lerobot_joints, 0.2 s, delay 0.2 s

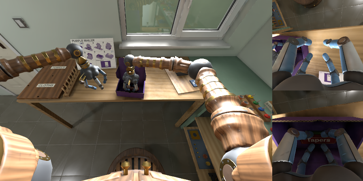R joints 17 80 -98 87 80 -82 33, 686 43 864, -1 0 -100, 79 62 -1, 49, tips 0 -33 177, 32 -3 176, -3 35 177, -34 5 177. L joints 63 90 -96 111 97 -76 -5, 624 284 976, -2 -21 -98, -62 77 -15, 62, tips 0 41 179, 41 0 179, 0 -41 179, -41 0 179. Torso joints 325. Base. Head 0 52. Camera 113 2 1562, 61 0 -79, 0 -100 0
{"right_j1.pos": 17.1, "right_j2.pos": 79.7, "right_j3.pos": -97.8, "right_j4.pos": 86.7, "right_j5.pos": 80.2, "right_j6.pos": -81.7, "right_j7.pos": 32.9, "right_grip.pos": 25, "right_thumb_x.pos": 0.0, "right_thumb_y.pos": -33.4, "right_thumb_z.pos": 176.9, "right_index_x.pos": 31.7, "right_index_y.pos": -3.3, "right_index_z.pos": 175.9, "right_middle_x.pos": -3.5, "right_middle_y.pos": 34.8, "right_middle_z.pos": 176.7, "right_ring_x.pos": -33.8, "right_ring_y.pos": 4.9, "right_ring_z.pos": 177.4, "left_j1.pos": 62.9, "left_j2.pos": 90.2, "left_j3.pos": -96.2, "left_j4.pos": 111.1, "left_j5.pos": 97.0, "left_j6.pos": -75.8, "left_j7.pos": -4.9, "left_grip.pos": 32, "left_thumb_x.pos": 0.0, "left_thumb_y.pos": 40.6, "left_thumb_z.pos": 178.7, "left_index_x.pos": 41.1, "left_index_y.pos": 0.3, "left_index_z.pos": 179.1, "left_middle_x.pos": 0.2, "left_middle_y.pos": -40.9, "left_middle_z.pos": 179.2, "left_ring_x.pos": -41.0, "left_ring_y.pos": 0.3, "left_ring_z.pos": 178.8, "t1.pos": 324.7, "forward.pos": 0.0, "left.pos": 0.0, "turn_left.pos": 0.0, "pan.pos": -0.1, "tilt.pos": 51.9}

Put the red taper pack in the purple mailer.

{"right_j1.pos": 17.1, "right_j2.pos": 79.6, "right_j3.pos": -97.9, "right_j4.pos": 86.7, "right_j5.pos": 80.0, "right_j6.pos": -81.6, "right_j7.pos": 33.0, "right_grip.pos": 28, "right_thumb_x.pos": 0.0, "right_thumb_y.pos": -39.4, "right_thumb_z.pos": 177.9, "right_index_x.pos": 38.7, "right_index_y.pos": -0.4, "right_index_z.pos": 177.9, "right_middle_x.pos": -0.4, "right_middle_y.pos": 38.9, "right_middle_z.pos": 177.8, "right_ring_x.pos": -37.8, "right_ring_y.pos": 1.1, "right_ring_z.pos": 177.4, "left_j1.pos": 62.9, "left_j2.pos": 90.2, "left_j3.pos": -96.3, "left_j4.pos": 111.1, "left_j5.pos": 97.0, "left_j6.pos": -75.8, "left_j7.pos": -4.9, "left_grip.pos": 32, "left_thumb_x.pos": 0.0, "left_thumb_y.pos": 40.6, "left_thumb_z.pos": 178.7, "left_index_x.pos": 41.4, "left_index_y.pos": 0.4, "left_index_z.pos": 178.9, "left_middle_x.pos": 0.2, "left_middle_y.pos": -41.4, "left_middle_z.pos": 179.1, "left_ring_x.pos": -41.1, "left_ring_y.pos": 0.2, "left_ring_z.pos": 178.8, "t1.pos": 324.6, "forward.pos": 0.0, "left.pos": 0.0, "turn_left.pos": 0.0, "pan.pos": -0.2, "tilt.pos": 52.0}
